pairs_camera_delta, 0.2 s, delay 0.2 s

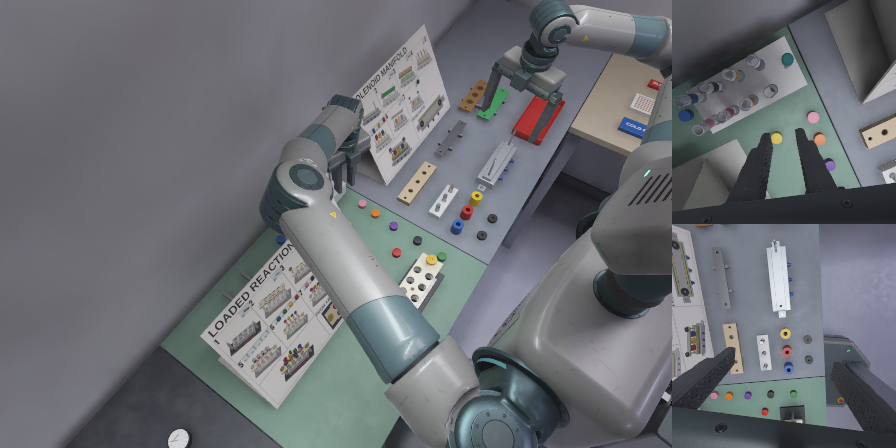R 418 -249 1060, 1 53 85, 66 64 -41, 128. L 23 -107 1191, 2 53 85, 81 -51 30, 31. Base. Camera 1095, -1 -53 -85

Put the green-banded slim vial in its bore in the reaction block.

R: position x=+0 y=+0 z=+0 | L: position x=-46 y=-36 z=+21 rotation rx=+0.0 ry=-10.2 rz=-15.6 grip=+3 | base forward=+0 left=+0 turn_left=+0.0
